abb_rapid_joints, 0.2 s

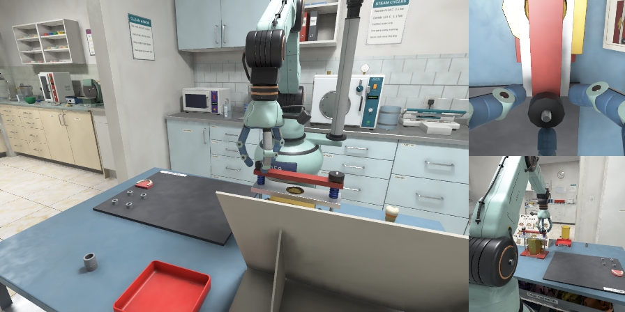R joints -6 30 83 0 62 36, 556 61 1060, 1 0 -100, 87 -50 0, 43, tips 0 -29 147, 26 15 147, -25 15 147. Torso joints 308. Base. Camera 1071 222 1262, -86 -39 -32, -41 91 0
MoveAbsJ [-6.2,30.0,82.7,-0.4,61.6,36.4], vmax, fine, tool0;
g_MoveTo 42.9;
Set_thumb [0.0,-29.2,146.9];
Set_index [25.5,14.9,146.6];
Set_middle [-25.5,14.9,146.6];
Set_torso [308.5];
Set_base [0.0,0.0,0.0];

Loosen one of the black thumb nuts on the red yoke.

g_MoveTo 31.1;
Set_thumb [0.0,-23.2,146.9];
Set_index [18.5,11.0,146.6];
Set_middle [-18.5,11.0,146.6];
Set_base [-0.2,0.0,0.0];
